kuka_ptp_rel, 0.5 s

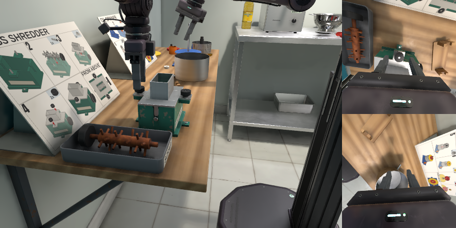R joints -5 2 -8 107 -6 -80 119, 494 -161 204, 37 6 -93, 90 -28 34, 42. L joints 33 26 -31 62 -80 -53 -75, 516 242 127, 1 0 -100, 19 -98 0, 58. Torso joints 947. Base. Camera 239 874 351, 25 -87 -43, -96 -28 1

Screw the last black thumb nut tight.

R: PTP_REL {A1 0.08, A2 -0.05, A3 0.08, A4 -0.25, A5 -0.04, A6 0.13, A7 -0.05}
L: PTP_REL {A1 -11.85, A2 12.17, A3 4.26, A4 32.25, A5 2.74, A6 1.09, A7 42.40}
L: GRIP(58.4)
